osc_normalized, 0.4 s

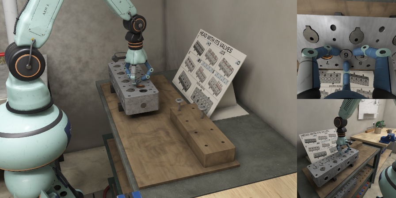R 405 106 125, -1 0 -100, 46 89 0, 35, tips 0 -26 132, 22 13 132, -22 12 132. Base. Camera 147 -1128 681, 21 86 -45, 97 -26 -4

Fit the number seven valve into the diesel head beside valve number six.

[0.046, -0.072, 0.157, 0.000, 0.000, 0.000, 0.35, 0.000, -0.035, 0.006, 0.029, 0.017, 0.006, -0.030, 0.017, 0.004, 0.000, 0.000, 0.000]
